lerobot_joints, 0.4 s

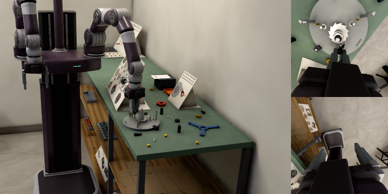R joints -7 -3 39 120 0 24 8, 314 -156 173, 0 0 -100, 0 -100 0, 94. L joints 18 38 33 81 0 28 -4, 456 315 58, -1 0 -100, 24 -97 0, 15. Torso joints 792. Base. Camera 2109 -197 756, -89 31 -34, 31 95 4
{"right_j1.pos": -7.4, "right_j2.pos": -2.6, "right_j3.pos": 38.8, "right_j4.pos": 120.3, "right_j5.pos": -0.1, "right_j6.pos": 23.5, "right_j7.pos": 7.5, "right_grip.pos": 100, "left_j1.pos": 17.7, "left_j2.pos": 38.4, "left_j3.pos": 32.9, "left_j4.pos": 81.3, "left_j5.pos": 0.2, "left_j6.pos": 27.6, "left_j7.pos": -4.2, "left_grip.pos": 16, "t1.pos": 791.6, "forward.pos": 0.0, "left.pos": 0.0, "turn_left.pos": 0.0}

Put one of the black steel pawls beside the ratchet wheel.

{"right_j1.pos": -7.5, "right_j2.pos": -2.6, "right_j3.pos": 38.8, "right_j4.pos": 120.3, "right_j5.pos": -0.1, "right_j6.pos": 23.5, "right_j7.pos": 7.6, "right_grip.pos": 100, "left_j1.pos": 17.7, "left_j2.pos": 41.1, "left_j3.pos": 33.5, "left_j4.pos": 79.7, "left_j5.pos": 0.2, "left_j6.pos": 25.8, "left_j7.pos": -4.2, "left_grip.pos": 11, "t1.pos": 791.6, "forward.pos": 0.2, "left.pos": -0.2, "turn_left.pos": 0.0}
